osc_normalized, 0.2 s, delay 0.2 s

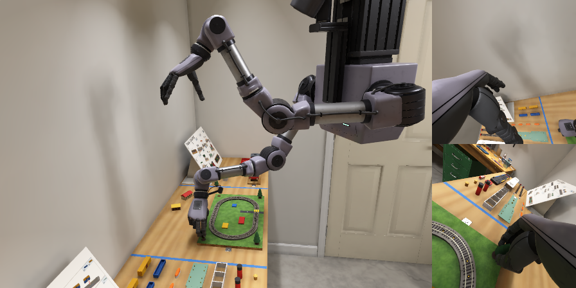R 577 -128 911, -1 0 -100, 41 91 0, 15, tips 15 31 124, 22 61 125, 5 62 125, -12 42 58, -28 39 53. L 623 -33 1484, 0 0 -100, -100 0 0, 96, tips 15 12 123, 26 -105 124, 5 -106 125, -16 -106 122, -40 -102 103. Base. Camera 721 843 1606, -21 -93 -30, -97 23 -5

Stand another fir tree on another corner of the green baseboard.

[0.005, 0.001, -0.022, 0.028, 0.000, 0.000, 0.98, 0.000, 0.000, 0.000, 0.000, 0.000, 0.000, 0.000, 0.000, 0.000, 0.000, 0.000, 0.000, 0.000, 0.000, 0.000, 0.000, 0.000, 0.000, 0.000, 0.000, 0.000, -1.00, 0.000, 0.000, 0.000, 0.000, 0.000, 0.000, 0.000, 0.000, 0.000, 0.000, 0.000, 0.000, 0.000, 0.000, 0.000, 0.000, 0.000, 0.000]
